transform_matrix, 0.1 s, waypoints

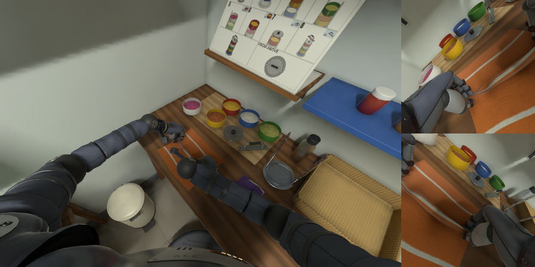R 439 36 16, 0 0 -100, 80 -60 0, 2, tips 15 36 125, 22 53 126, 4 54 126, -13 50 122, -28 51 110. L 588 198 15, 0 0 -100, -68 73 0, 5, tips 15 -35 125, 21 -56 125, 4 -55 125, -13 -50 122, -28 -51 109. Base. Head 8 52. Camera 123 10 696, 61 9 -79, 14 -99 0
right matrix: 0.604 0.797 -0.001 0.439 0.797 -0.604 0.003 0.036 0.002 -0.002 -1.000 0.016; gripper: 0.002; thumb: 0.015 0.036 0.125; index: 0.022 0.053 0.126; middle: 0.004 0.054 0.126; ring: -0.013 0.050 0.122; little: -0.028 0.051 0.110
left matrix: -0.733 -0.680 0.001 0.588 -0.680 0.733 0.003 0.198 -0.002 0.002 -1.000 0.015; gripper: 0.005; thumb: 0.015 -0.035 0.125; index: 0.021 -0.056 0.125; middle: 0.004 -0.055 0.125; ring: -0.013 -0.050 0.122; little: -0.028 -0.051 0.109
base: 0.000 0.000 0.000
head: 0.140 0.908

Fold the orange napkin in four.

right matrix: 0.593 0.805 -0.006 0.438 0.805 -0.593 0.003 0.036 -0.001 -0.007 -1.000 0.012; gripper: 0.000; thumb: 0.015 0.041 0.124; index: 0.021 0.047 0.125; middle: 0.004 0.047 0.125; ring: -0.013 0.048 0.122; little: -0.027 0.049 0.109
left matrix: -0.727 -0.687 -0.011 0.587 -0.687 0.727 0.008 0.199 0.002 0.014 -1.000 0.010; gripper: 0.000; thumb: 0.015 -0.042 0.125; index: 0.021 -0.049 0.125; middle: 0.004 -0.049 0.125; ring: -0.013 -0.048 0.122; little: -0.028 -0.049 0.109
base: 0.000 0.000 0.001
head: 0.142 0.908
